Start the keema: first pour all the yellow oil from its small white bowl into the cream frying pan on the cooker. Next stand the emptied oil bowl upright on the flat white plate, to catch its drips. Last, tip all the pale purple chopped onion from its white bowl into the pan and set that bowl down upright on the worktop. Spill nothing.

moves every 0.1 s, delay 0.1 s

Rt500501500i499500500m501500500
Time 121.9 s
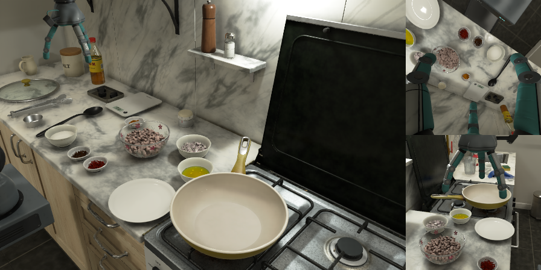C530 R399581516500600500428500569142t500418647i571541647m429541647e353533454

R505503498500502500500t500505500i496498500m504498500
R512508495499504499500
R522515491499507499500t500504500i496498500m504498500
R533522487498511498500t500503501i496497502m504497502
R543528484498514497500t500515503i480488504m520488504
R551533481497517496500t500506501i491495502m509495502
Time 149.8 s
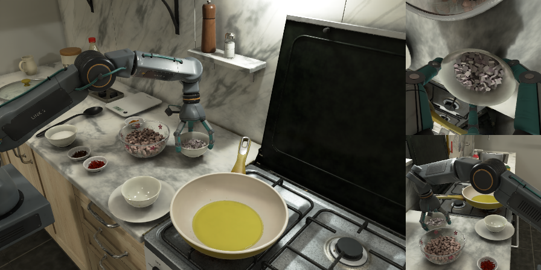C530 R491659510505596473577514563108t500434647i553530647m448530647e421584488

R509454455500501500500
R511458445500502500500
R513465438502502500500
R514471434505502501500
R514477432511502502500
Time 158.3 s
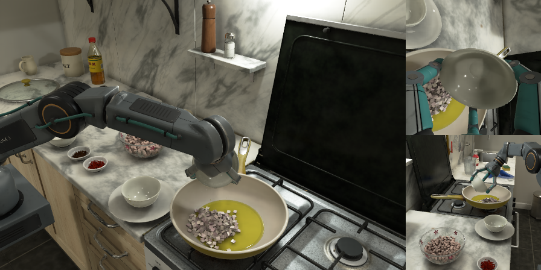C530 R508634439508575565593470523105t500436646i551531647m451528646e428582421

R492495520474503506500
R492496523474504506500
R490497525474504507500
R490498528474504507500
R489501530474505507500
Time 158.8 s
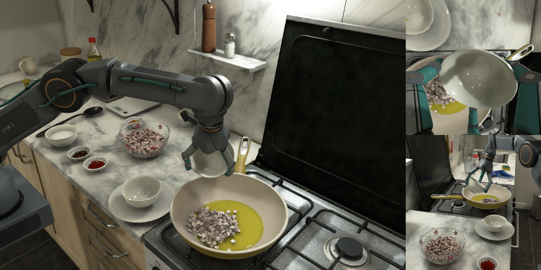C530 R505633446503593536596487526105t500436646i551531647m451528646e425574434

R488504534474505507500
R486508537475506508500
R485514541475506508500
R484521544476506509500
R484533546478506508500
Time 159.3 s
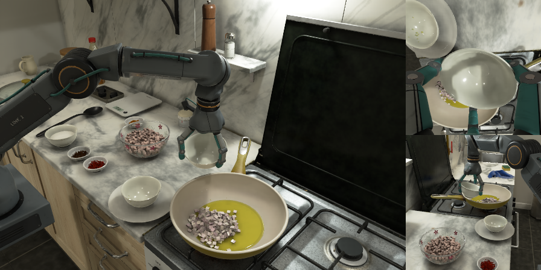C530 R500636458494600503598506521105t500436646i552531647m451528646e426574450

R484545545481506507500
R486553539487504505500
R488557530492503503500
R492552519
R495543511
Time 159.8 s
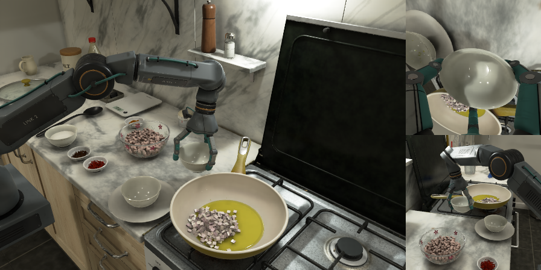C530 R494655474484597480598518511104t500436646i552531647m451528646e429583467

R497532506
R498522503
R498513501
R499506500
hold
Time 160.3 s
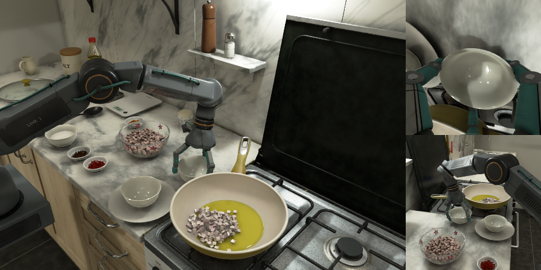C530 R493666476484596479598519510104t500436646i552531647m451528646e430586468

hold
hold
Rt500507500i490494500m509495500
Rt500501500i500500501m500500501
Rt500498500i502501500m498501500
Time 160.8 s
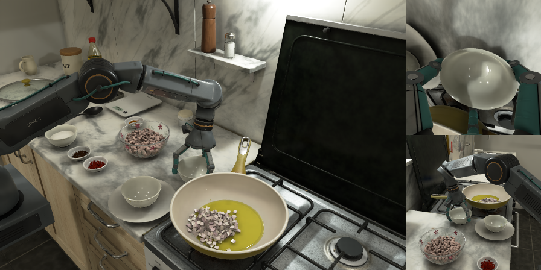C530 R493666476484597479598518510105t500435646i552531646m450528646e430586468

Rt500496500i503502500m497502500
Rt500491500i509505500m489507500
Rt500487500i512506500m484510500
Rt500493500m488507500
Rt500499501i504502500m495503500
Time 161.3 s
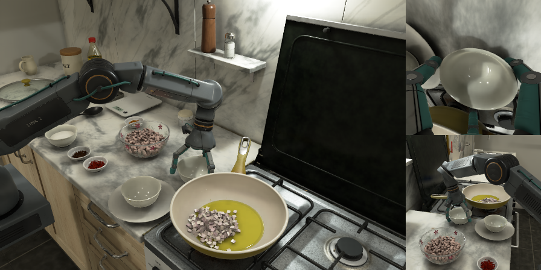C530 R493666476484597479598519510132t500423646i562537647m437536647e430586468

Ri501500500
Rt500502500
hold
hold
hold
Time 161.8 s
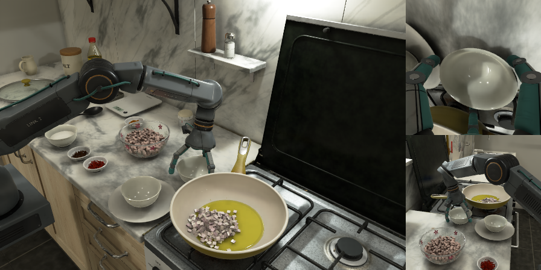C530 R493666476484597479598519510134t500425646i565538647m435537647e430586468

hold
hold
R500499499
hold
hold
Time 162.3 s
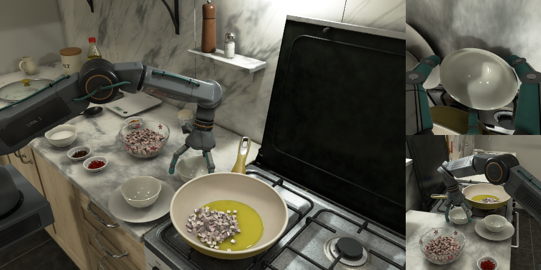C530 R493666476484597479598519510134t500425646i565538647m435537647e430586468

hold
hold
R500491501t500493500i506503500m494504500
R502482503
R504470506
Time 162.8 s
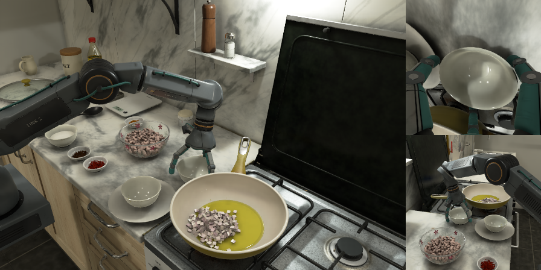C530 R494666476484596479598519510137t500424646i566538647m433538647e430586468

R504461508i501501500
R501451508
R496444507
R487443503
R479447499
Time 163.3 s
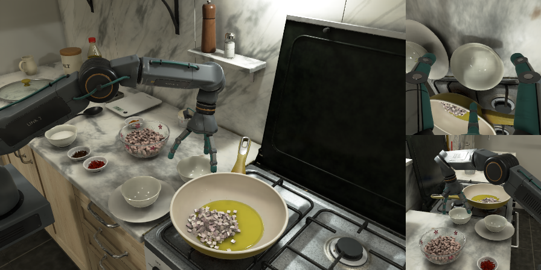C530 R495651479484597479598518511142t500418646i571541647m428541647e429585469

R476457497
R477468496
R484480497
hold
hold
